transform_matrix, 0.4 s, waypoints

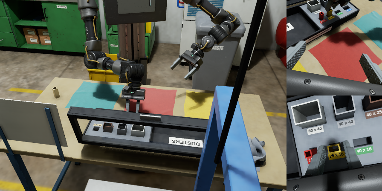R 596 -113 100, 39 -15 -91, -34 -94 1, 36. L 457 167 219, 28 -77 -57, -94 -34 0, 110. Base. Camera 1502 -243 884, -79 16 -60, 20 98 0
right matrix: 0.854 -0.343 0.391 0.596 -0.308 -0.939 -0.151 -0.113 0.419 0.008 -0.908 0.100; gripper: 0.036
left matrix: 0.197 -0.941 0.275 0.457 -0.537 -0.338 -0.773 0.167 0.820 0.004 -0.572 0.219; gripper: 0.110
base: 0.000 0.000 0.000

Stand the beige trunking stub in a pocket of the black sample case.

right matrix: 0.829 -0.408 0.381 0.564 -0.368 -0.913 -0.178 -0.151 0.421 0.007 -0.907 0.120; gripper: 0.039
left matrix: 0.197 -0.941 0.275 0.457 -0.538 -0.338 -0.772 0.167 0.820 0.004 -0.573 0.219
